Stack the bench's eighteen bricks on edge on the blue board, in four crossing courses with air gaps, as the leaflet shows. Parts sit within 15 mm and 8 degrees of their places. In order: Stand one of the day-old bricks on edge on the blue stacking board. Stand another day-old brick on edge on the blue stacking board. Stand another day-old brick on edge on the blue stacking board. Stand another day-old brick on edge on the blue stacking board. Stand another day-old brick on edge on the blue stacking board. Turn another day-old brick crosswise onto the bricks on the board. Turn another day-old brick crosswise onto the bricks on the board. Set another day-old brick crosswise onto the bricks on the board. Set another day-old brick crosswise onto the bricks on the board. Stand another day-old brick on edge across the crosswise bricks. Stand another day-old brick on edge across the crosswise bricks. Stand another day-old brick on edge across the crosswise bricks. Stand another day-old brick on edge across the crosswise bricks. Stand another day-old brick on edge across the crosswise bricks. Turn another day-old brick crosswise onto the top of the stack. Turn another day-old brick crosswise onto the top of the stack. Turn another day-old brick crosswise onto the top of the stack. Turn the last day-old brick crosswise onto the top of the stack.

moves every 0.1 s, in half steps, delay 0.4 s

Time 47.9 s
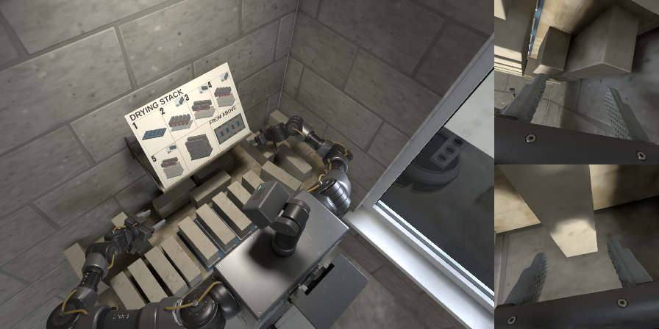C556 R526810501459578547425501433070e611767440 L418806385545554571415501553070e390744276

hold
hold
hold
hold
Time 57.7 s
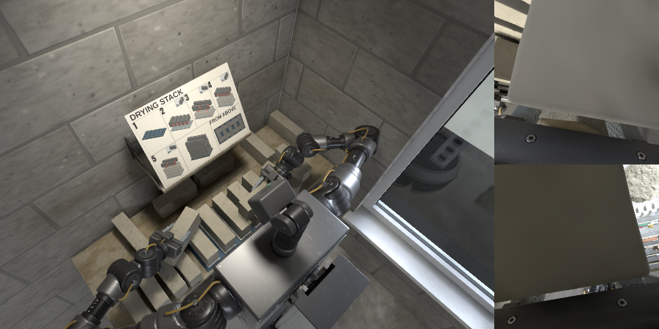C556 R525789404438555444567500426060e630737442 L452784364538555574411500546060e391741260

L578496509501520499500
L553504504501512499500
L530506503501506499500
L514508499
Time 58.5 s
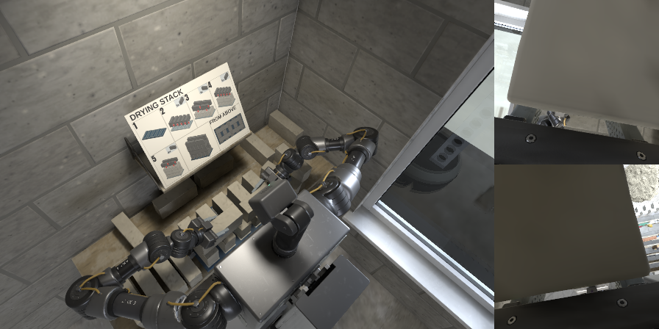C556 R525792404438554443568500426060e630739442 L487786371562554557432500573060e394751295

L501502496e503504494
L500498494e503502494
L500496494501502499500e501502493
Le500502494
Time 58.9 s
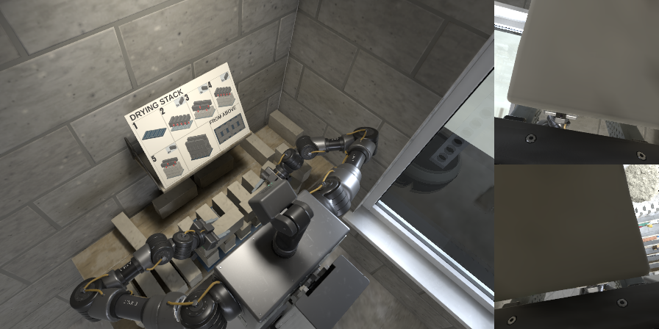C556 R525792404438554443568500426060e630739442 L489792371562554557432500574060e395755294

Le500498497
Le500498497
Le500496497
hold
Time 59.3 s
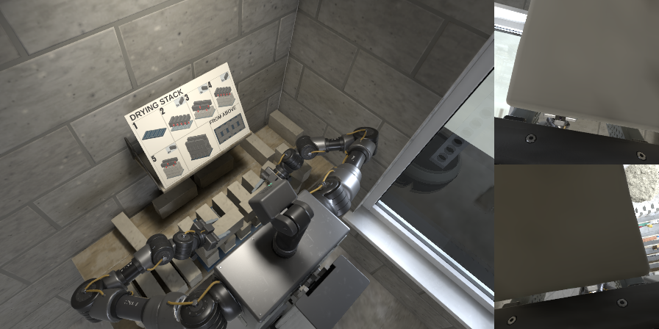C556 R525792404438554443568500426060e630739442 L489792371562555557432500574060e395756294

R501506496501502501514 L503506497500500500514
hold
hold
hold
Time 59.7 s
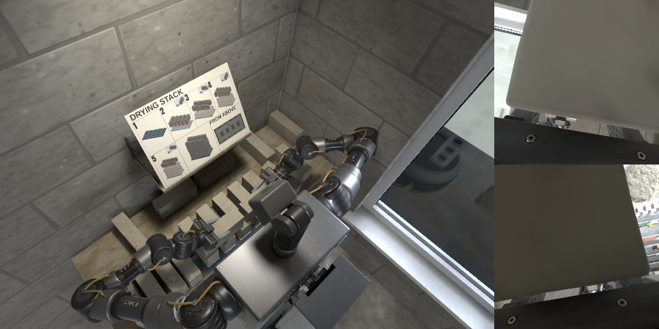C556 R525792404438554443568500426060e630739442 L489792371562554557433500574060e395756294

R499498501 L497498500e497492500
R500480503 L496482502e492480506
R500460503 L496462502e487464515
R499442501 L499444501e484450523
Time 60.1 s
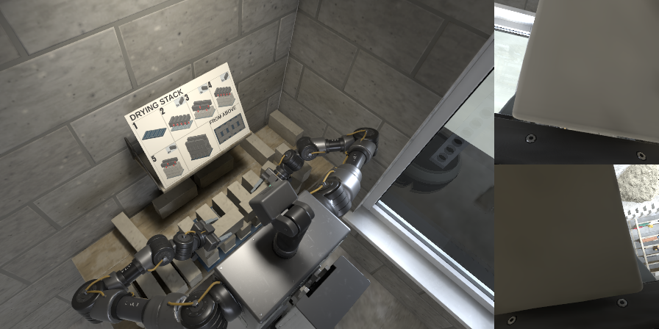C556 R525793403438554443567500426074e630739442 L489793370562554557433500574074e396757294

R494432503 L497432503
R485430513 L486432512
R476442527 L473442524
R458466543 L457466542
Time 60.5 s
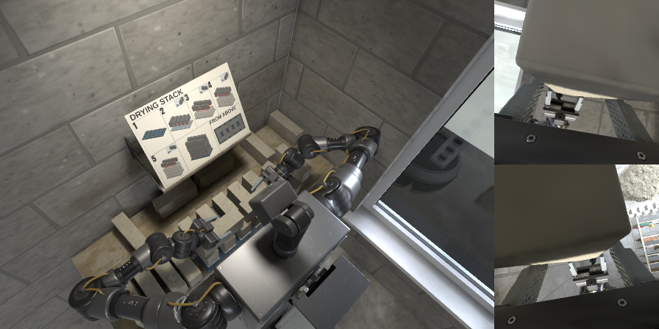C556 R525788403437554444567501426074e631737442 L489788371562554557433500574074e394753295

R445494555 L445492555
R434518564 L435518563500502500500
R434532567500502500500e431532529 L430532566
R442552558 L438552560
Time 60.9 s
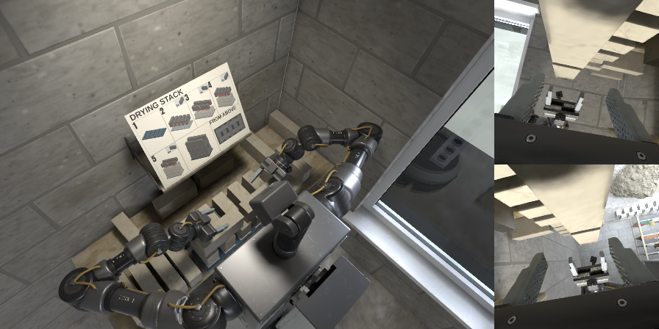C556 R522776407437554444567501426074e630733443 L485776374562554557433500574074e391741299

R450568552 L442564555e509526508
R450576552501502499500 L442566555e511524515
R445572558 L438556560500500500500e511516524
R435554566500504500500 L433540566e510504533
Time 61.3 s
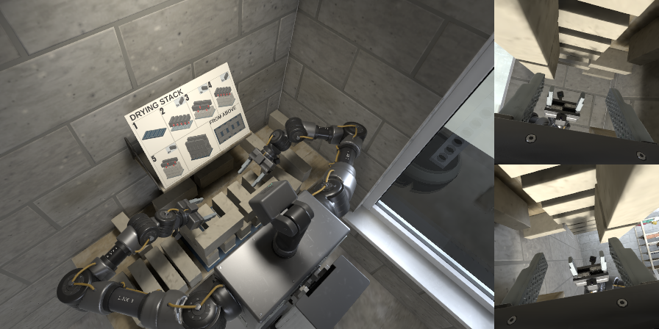C556 R509780420437554444567501426074e618740449 L472780386563554556433500575074e391740298

R429536573 L427528572500500500500
R426524579503504500500 L424528572
R425522577503504500500 L430540569
R427532574 L433550566
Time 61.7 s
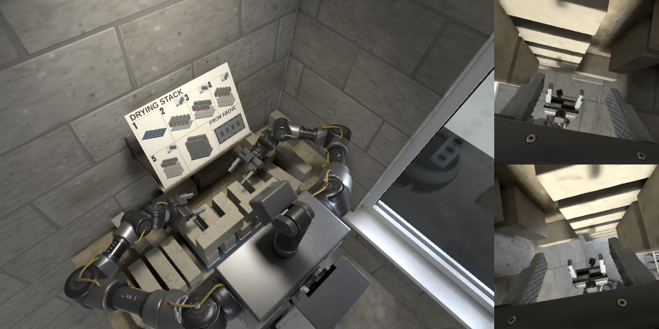C556 R500792429437554444566500425074e605747452 L462791396563554556434500575074e393745301

R431544570 L434552564500500500500
R441548562501502499500 L442548555
R449544554 L454542545
R462536539 L469534528
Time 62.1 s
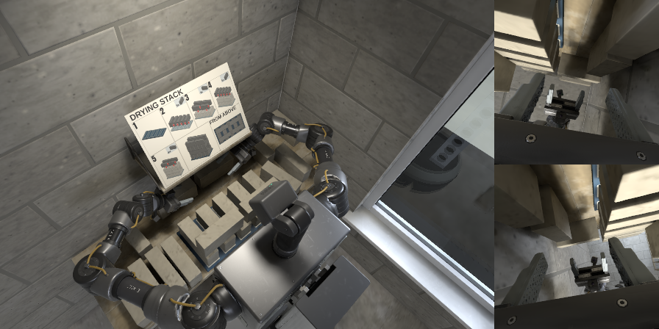C556 R484799446436554446565501424074e587750455 L446799412564554555434500575074e396745310

R474528525 L481528518
R488516513 L490516508
hold
R501500501500502500500
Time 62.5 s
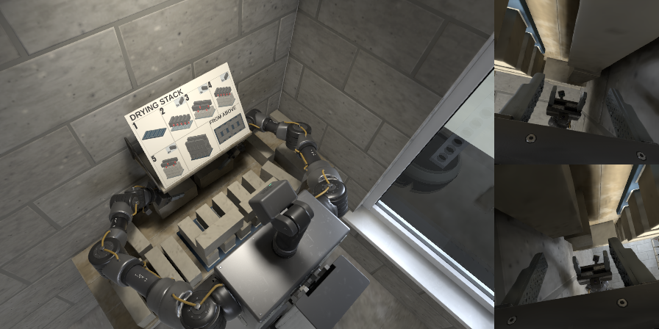C556 R472808458436554446564500424074e565749455 L435808422564554555435500576074e403747323

R501500499
hold
L500500500
R499510501 L500510500
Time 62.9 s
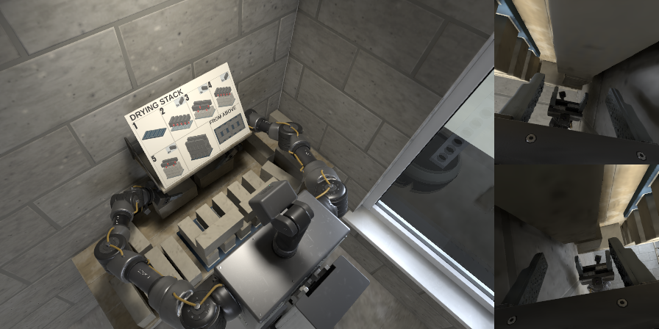C556 R470811460436554446564501423074e556748453 L433811424564554555434500575074e405748327

R499528501 L500530500
R497542500 L503544500
R499548501 L501548501
R499540501 L500540500501500501500
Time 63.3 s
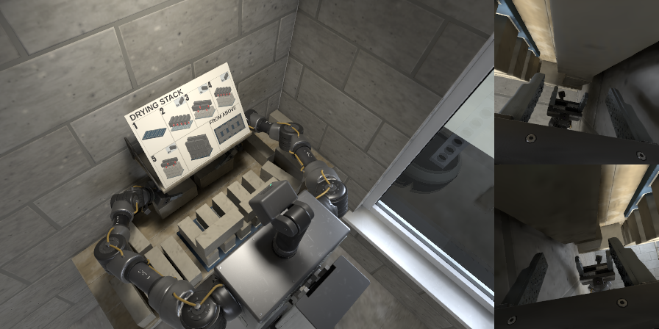C556 R470811460435554447564500423074e557748453 L433811424563554555434500575074e405748327

R500528500 L499528499
R500514500 L501516499
hold
R500502500
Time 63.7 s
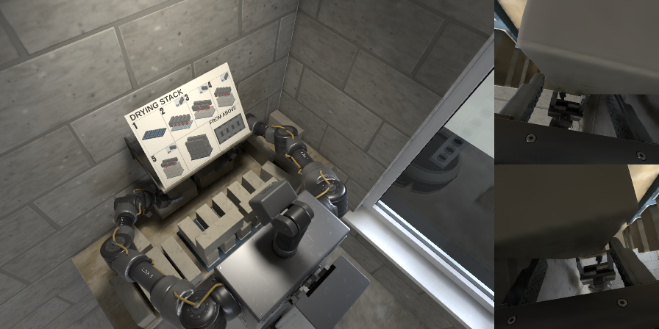C556 R470820460435554447564500423074e552751451 L433820424563554555434500575074e408752329

hold
hold
R500498500500500500460 L500500500500500500460
R500498500500500500460 L500500500500500500460
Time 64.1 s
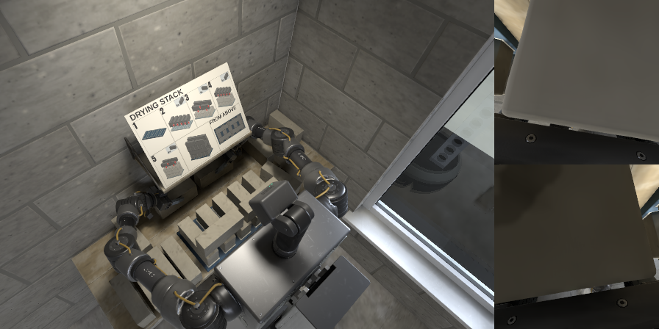C556 R470822460435554447564501423074e549752449 L433823424563554556434499575074e410754330

R500498500500500500460 L500500500500500500460
R500500500500500500460 L500500500500500500460
R499500501500500500490 L500500500500500500460
R499500501500500500490 L500500500500500500490
R499496501500500500490 L500496500500500500490
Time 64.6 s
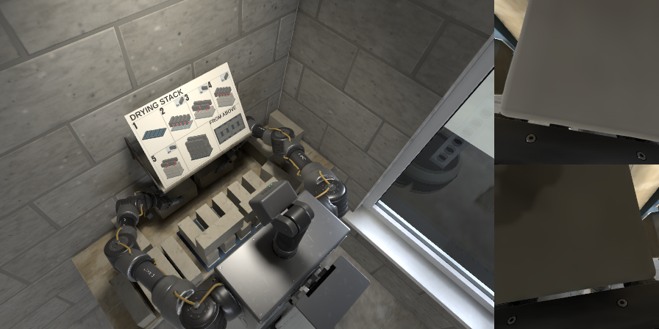C556 R470823460435554447564500423073e549752449 L433823424563554556434499575074e410754330

R499484501 L500484500500500500490
R500466500 L500466497499500499500
R507436498 L502436491
R518406492 L509404481e454450464
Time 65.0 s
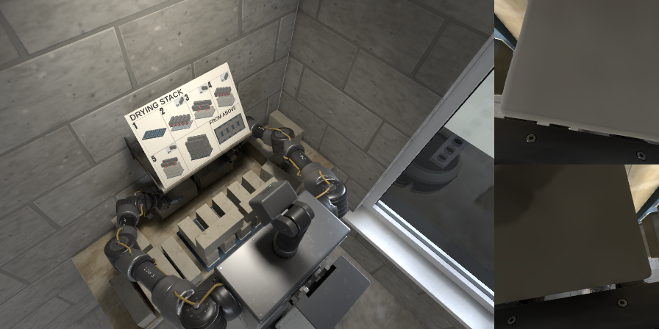C556 R470823460435554446564500423060e549752449 L433823424563554556434499575060e410754330

R543386479 L522382461
R571378467 L531376433
R586386459499498504500 L540384420
R586394456e622478508 L544390421
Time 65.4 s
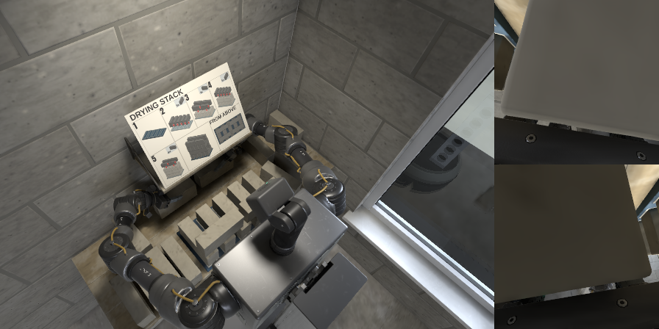C556 R470818461436556446564499423060e553751451 L433818424563555554434502575060e408752328

R582410451499496504500e609480502 L549410425504502498500
R577420445499496504500e602478495 L552424431504500498500
R573440431499494504500e593488487 L567446431
R569460417e590494481 L584468431
